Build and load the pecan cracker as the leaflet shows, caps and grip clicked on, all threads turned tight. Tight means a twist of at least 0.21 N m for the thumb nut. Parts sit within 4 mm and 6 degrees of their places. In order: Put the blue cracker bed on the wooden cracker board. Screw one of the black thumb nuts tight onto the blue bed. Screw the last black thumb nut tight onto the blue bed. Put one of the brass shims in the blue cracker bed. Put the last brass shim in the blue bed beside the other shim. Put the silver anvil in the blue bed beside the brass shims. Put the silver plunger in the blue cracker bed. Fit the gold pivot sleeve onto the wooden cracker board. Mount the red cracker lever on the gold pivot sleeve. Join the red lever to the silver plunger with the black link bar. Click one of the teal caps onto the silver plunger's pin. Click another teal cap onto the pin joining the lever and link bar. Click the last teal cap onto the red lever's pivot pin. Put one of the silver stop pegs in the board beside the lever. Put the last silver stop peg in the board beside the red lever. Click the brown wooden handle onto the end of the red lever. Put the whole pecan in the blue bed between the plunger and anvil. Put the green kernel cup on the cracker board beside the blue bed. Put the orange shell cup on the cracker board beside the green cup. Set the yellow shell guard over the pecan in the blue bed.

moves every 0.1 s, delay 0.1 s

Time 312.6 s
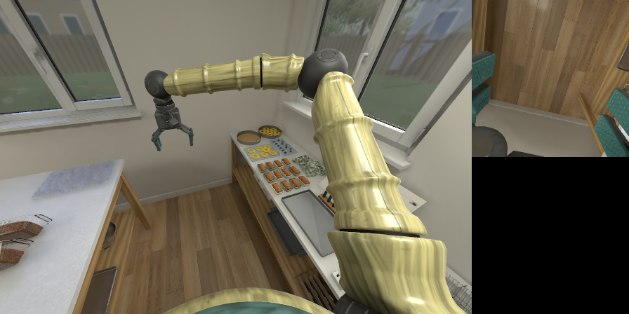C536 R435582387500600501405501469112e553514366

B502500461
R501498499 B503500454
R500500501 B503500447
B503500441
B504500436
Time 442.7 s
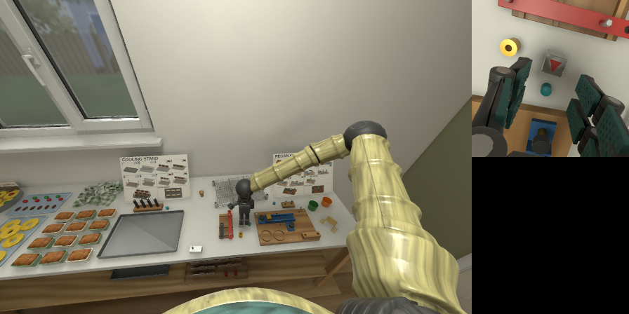C536 R508690374501600500499500600052e606562368

hold
R499500500
hold
hold
R501500500
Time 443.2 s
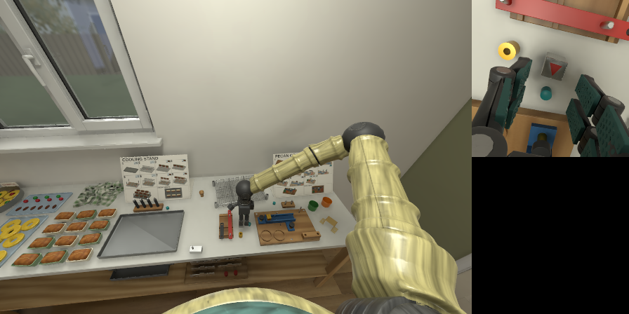C536 R508691374500600500499500600052e605563368

R501500500
hold
hold
R499507500500501500487
R499514500
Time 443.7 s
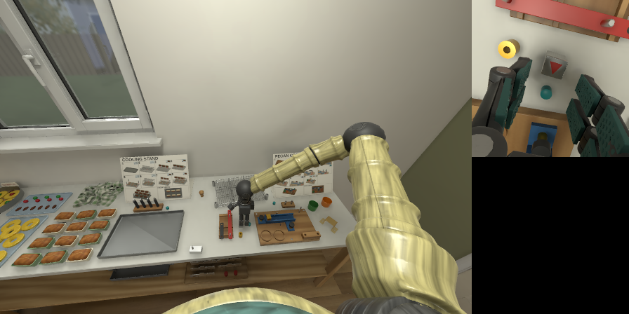C536 R508692374500600500499500600052e605563368

R500519500500501500500
R500520500
R500516499
R499510500500500500500
R500506500
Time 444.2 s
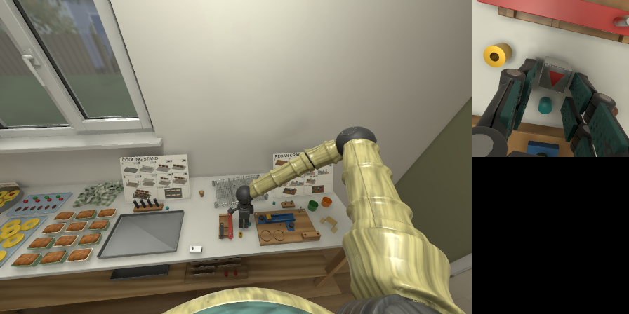C536 R508701374500600500500500600039e602569370

hold
hold
R499499499500500500481
hold
hold
hold
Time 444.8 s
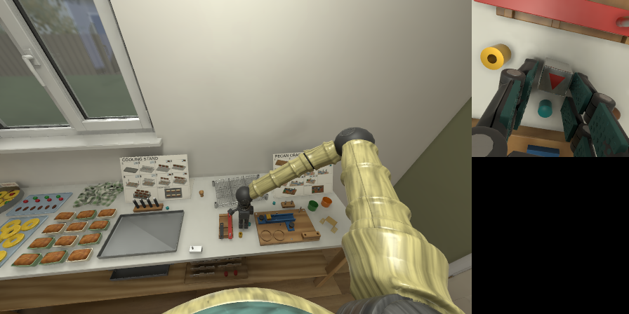C536 R508702374500600500500500600039e602569370

hold
hold
R500500500
hold
hold
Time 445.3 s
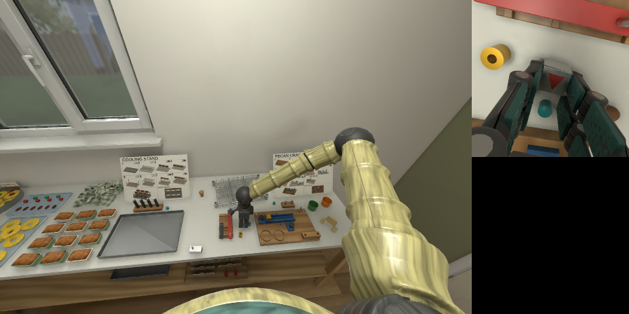C536 R508702374500600500500500600028e602569370

hold
R500490500
R501479500
R503466500500499500500e514482492
R509457501500498500500e521479487
R521456502500497500500
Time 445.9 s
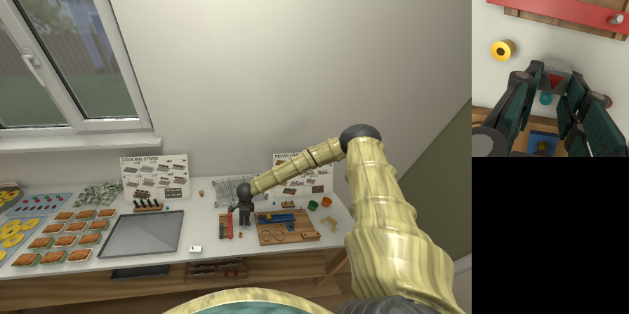C536 R509694374500600500500500600028e605564368

R532462504500497500500
R543475506500497500500
R550488506499497499500
R552497507499497499500e546505466
R552502507500497500500
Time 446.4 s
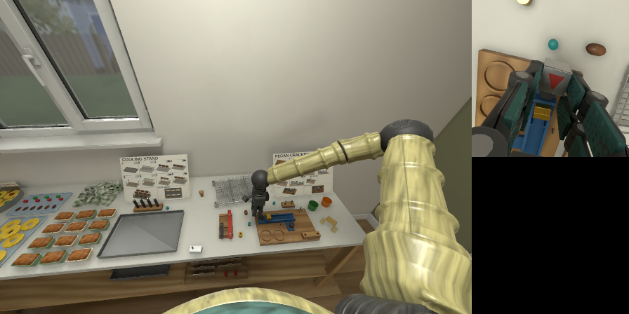C536 R528677377500600500494500600028e627555354

R550507506
R545510505500498499500
R531512504500498499500
R517513502
R506508501
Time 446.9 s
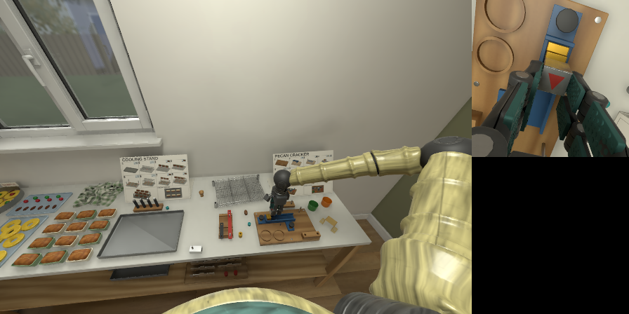C536 R553682381500600500490500599028e646561337

hold
hold
hold
hold
hold
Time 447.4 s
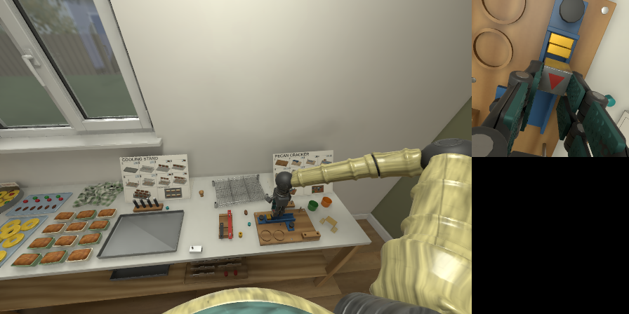C536 R554684381500600500490500599028e646561337

hold
R498499499
hold
hold
hold
R500504500501499500500
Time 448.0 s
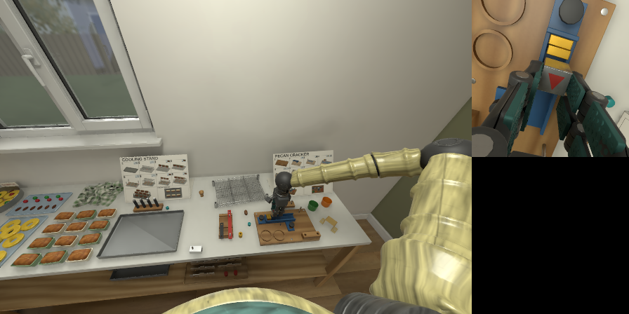C536 R554684381500600500490500599028e646561338

R501509500
R501511500
R500509499
R499504499
hold
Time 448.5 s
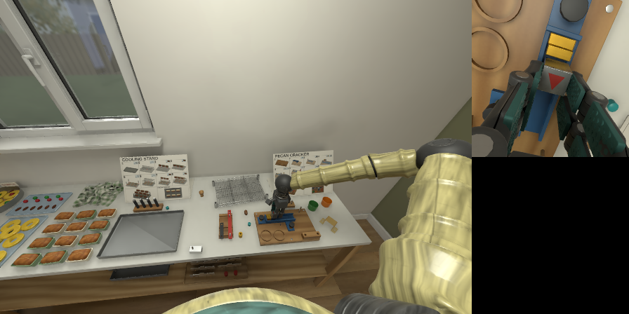C536 R554689381500600501489500599028e644563339

hold
hold
R498504500
R497509499
R498510499
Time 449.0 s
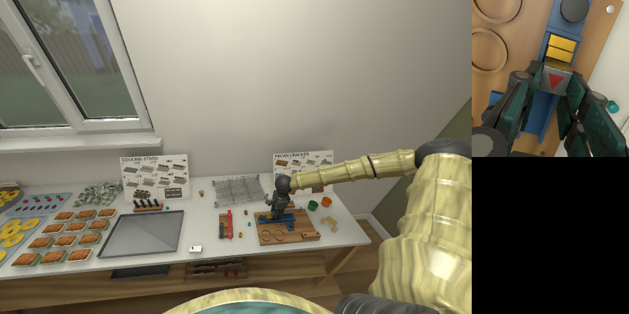C536 R554689381500600501489499599028e644563340

R500510499
R500510500
R500508500
hold
R500501500
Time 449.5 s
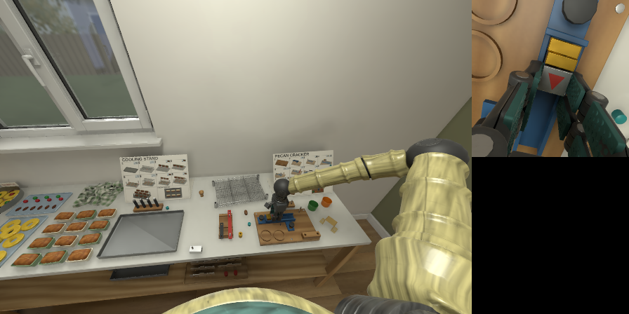C536 R553695381500600500489500599028e641564343

hold
hold
R500502500500500500510
R500502500500500500507
hold
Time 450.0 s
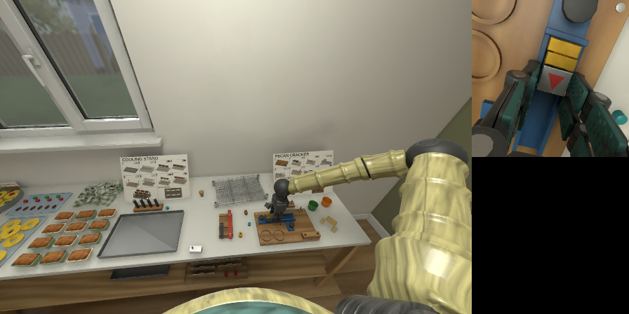C536 R554695381500600500489500599038e641564343

hold
hold
hold
R499489499
R498479499500500500517e510495490
R493472497e507493492
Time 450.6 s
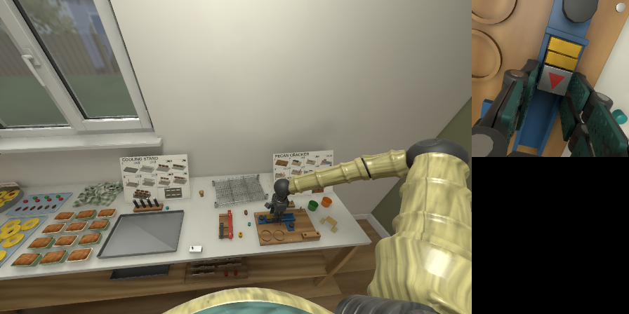C536 R554694381500600500489500599035e642564342

R485472493500501500500e502492497
R469478489
R457486484500501499500
R451493481
R449497480500501500500e462496532
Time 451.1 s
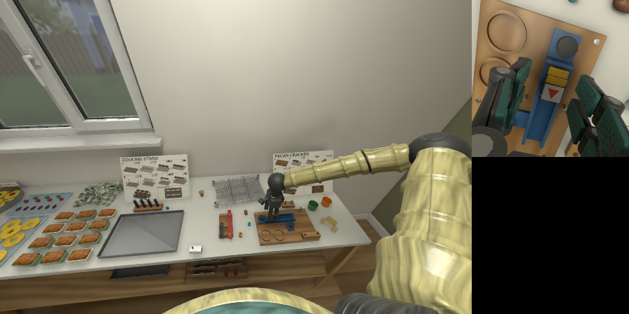C536 R541681376500600501490499600052e638559345

R449499480e461499531
R451500480499501501500e457499530
R450501481e455500529
R449501480500501500500e453503528
R450501480500502500500
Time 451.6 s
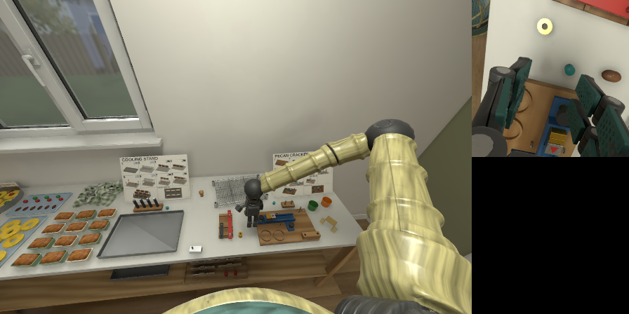C536 R514681365500600500492500600052e615557362

R450500480
R450500480500501501500
R450501480e450508518
R450501480500501501500e451508516
R450501480e449507514
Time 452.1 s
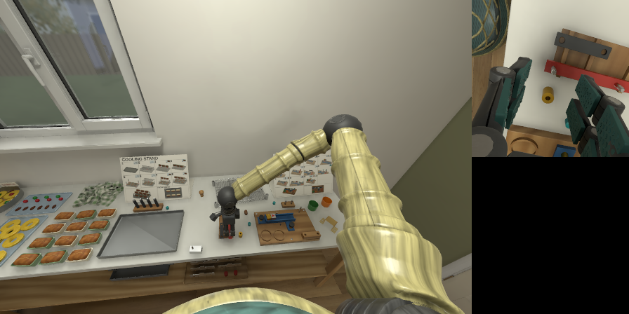C536 R487681354501600501494499600052e586559375

R450501481500501500500e446509511
R451504480500501500500
R453506482
R457507483500501501500
R469510487
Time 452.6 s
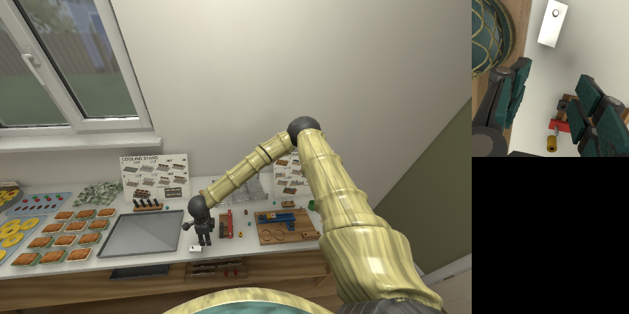C536 R460683343501600501496499600052e556564380

R482511493
R493507498
hold
hold
hold
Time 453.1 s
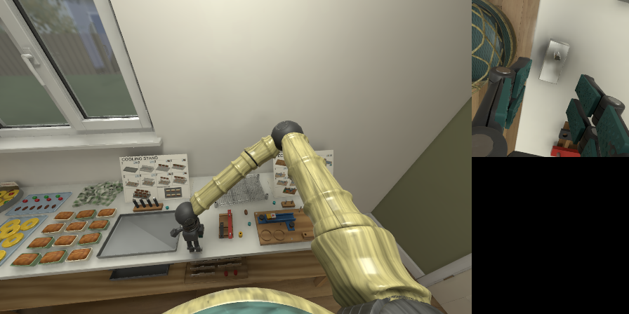C536 R451687339500600500497500600052e545568380

R496506500500500500487
R493513500e492514500
R492518500
R493521500
R496522500
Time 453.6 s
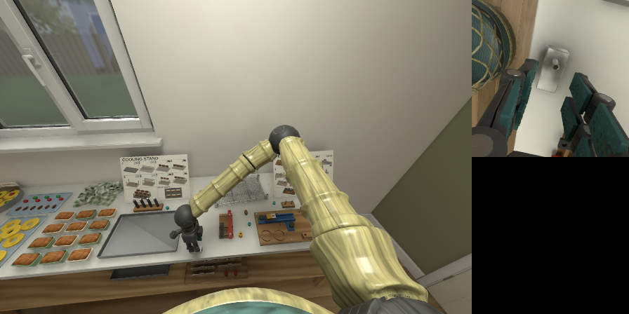C536 R448694339500600500497500600039e542575380

R499520500
R501516500
R501511500
R500506499
hold
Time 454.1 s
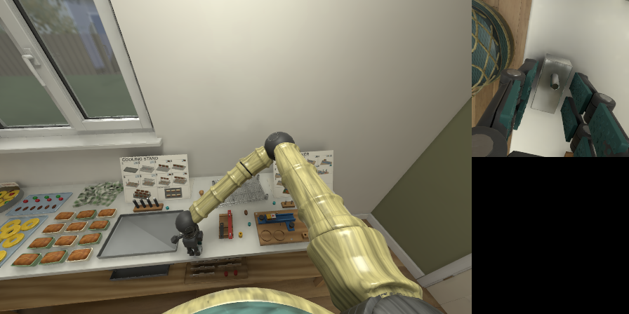C536 R447702339500600500497500600039e540579380

hold
R500499500499500500481
hold
R500500500500500500500
hold
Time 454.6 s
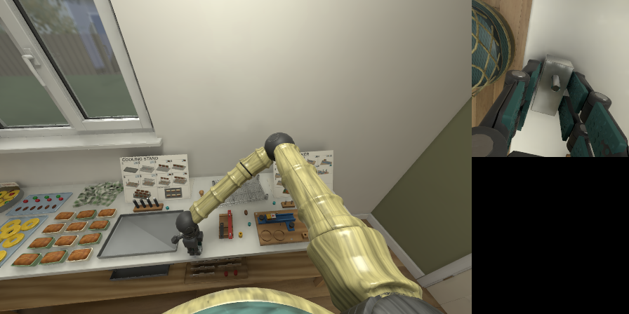C536 R447702339500600500497500600028e540580380

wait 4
R500501500
hold
hold
R500493500500501500500
R500483500500504500500
R501475500500510500500
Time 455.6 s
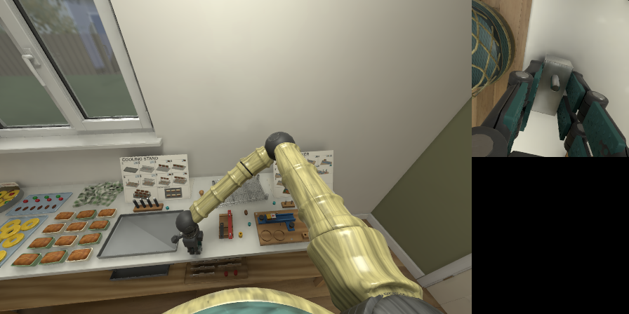C536 R447699339500600500500500600028e541577380

R504471500500515500500
R507470503500517500500
R511471503500518500500e521486500
R516474506500519499500e527489500
R520477507500519499500
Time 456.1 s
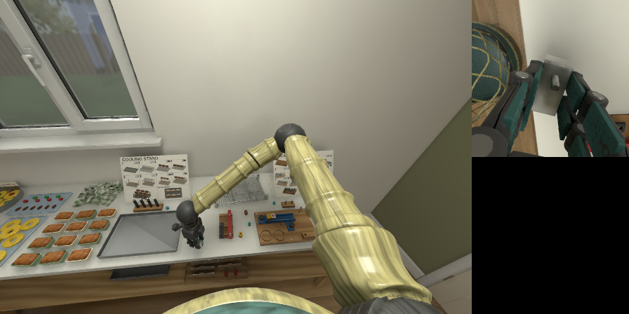C536 R453684341500600500532500595028e552569381

R524482508500518500500
R527487508500518500500
R529491509499519499500
R529494510500519499500
R529497510500518500500
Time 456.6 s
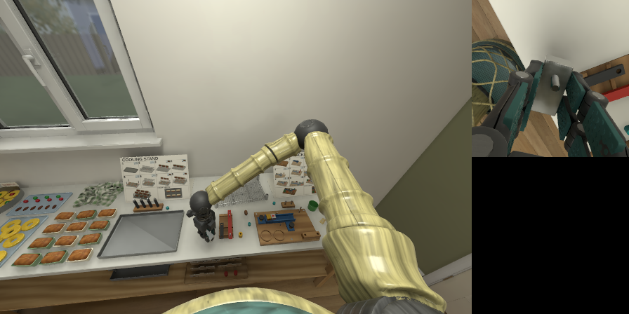C536 R466678346500600499560500580028e566566379

R530498510500518500500e537503492
R530499509500519499500
R530500509500519499500
R530500510500518500500
R530501510500518500500
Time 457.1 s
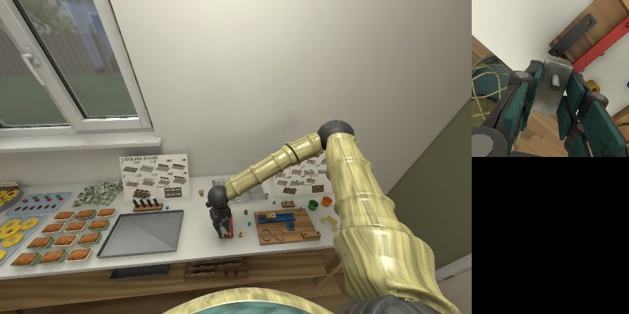C536 R482676351500600500584500554028e586565375

R530500510500518499500
R530500510500519499500
R530500510500519500500e534503485
R530500510500518500500e536505483
R530500510500518500500
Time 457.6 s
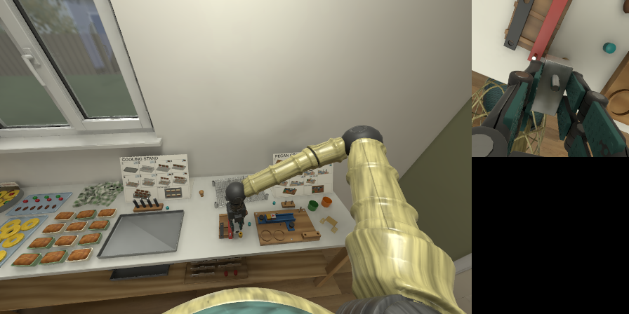C536 R501677358499600499598501518028e609567366

R530501509500519499500
R529499510500519499500
R530501509500518499500
R530500509500518500500
R530500509500519500500
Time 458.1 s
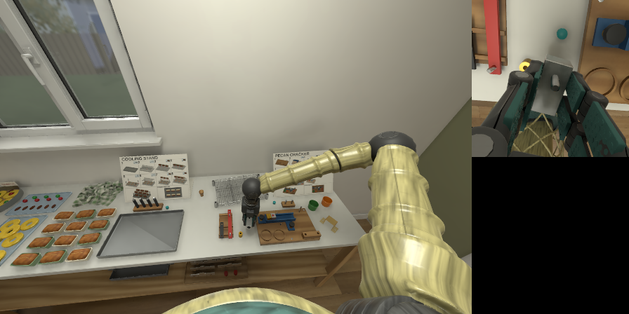C536 R516677363500600499599500486028e623567358

R530500510500519499500
R529500510500518499500e526504479
R529500510501518500500e526506477
R530500510501518500500e524504477
R530500510500519500500e523503477
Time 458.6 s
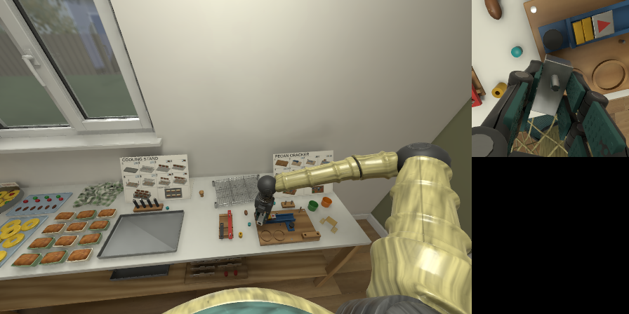C536 R532678369499600500588501452028e638570346

R529500510500519499500e522504478
R529500509500518499500
R530500509500518500500
R530501509500519500500
R530501510500519499500
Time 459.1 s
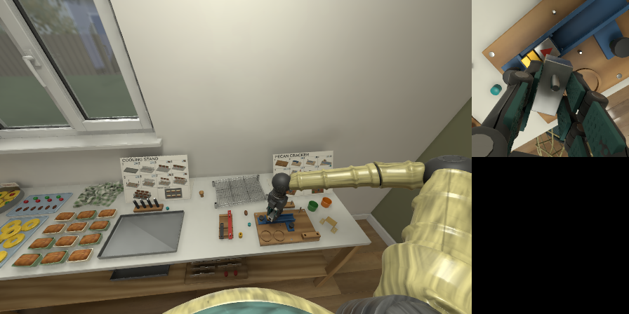C536 R549679374499600500565501424028e650572333

R529502510500518499500
R529504510500518499500
R529506509500518500500
R528509509501519500500
R524514507501518499500
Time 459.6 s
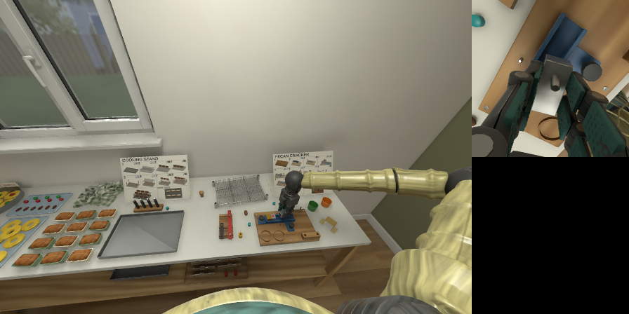C536 R565682380499600500535500406028e658574323

R520517506500517499500
R512515504500513500500e502506497
R505512502501509500500e499506500
R501506500
R499500499500501500500
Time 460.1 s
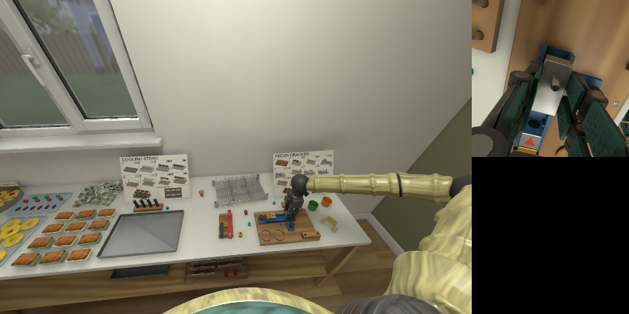C536 R573689383499600501510501401028e660576319

hold
R499499500
hold
hold
R498504500
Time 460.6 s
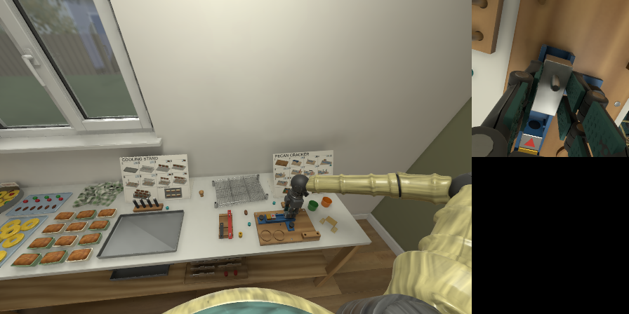C536 R573689383499600500510500401028e660576320

R496508500
R497509500501499500500
R499509500
R500508499
R500507500
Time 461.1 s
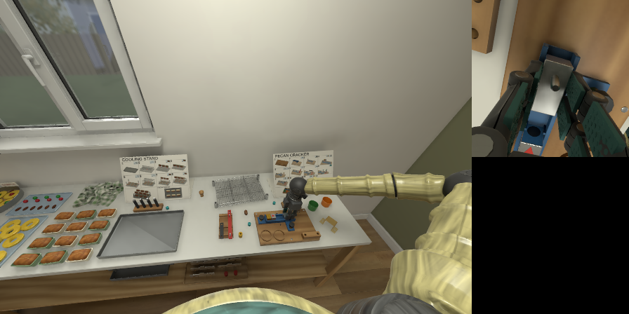C536 R572694383499600501511501401028e659576322

R499505500
hold
hold
R499502499500500501510
R499502499500500501507
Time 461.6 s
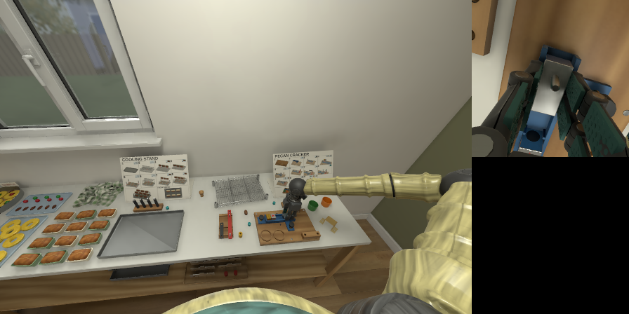C536 R572695383500600501511501401028e658577323

hold
hold
hold
hold
R499492499
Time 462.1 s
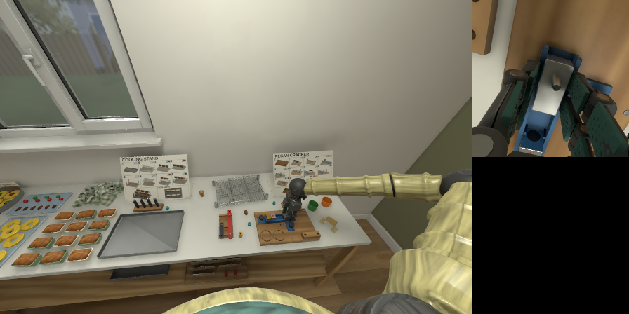C536 R572695383499600501511501401035e658577323

R499481499500500500511
R499471499500498500500
R496468498500496500500
R487474495500491500500
R477482492500486500500
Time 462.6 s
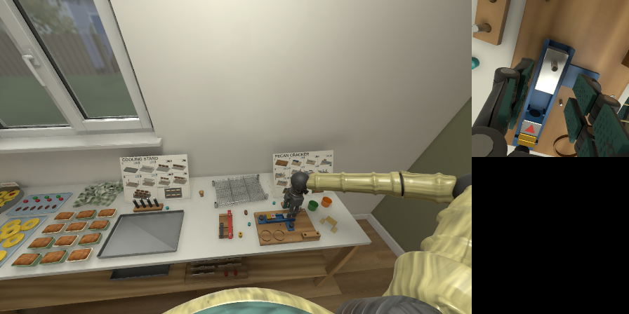C536 R571683383499600501516502401046e661575319

R470490489499483500500
R467495488499482499500
R467498487500482499500e485499522
R466499487500482500500
R466500486500482500500
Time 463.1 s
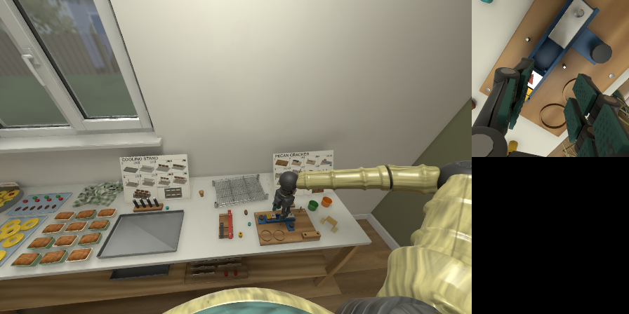C536 R553679375500600501550501413046e653572330

R467501487500482500500
R467502487499483500500
R466502487499483500500
R466502487500482501500e477500524
R467502487500482501500e478502522
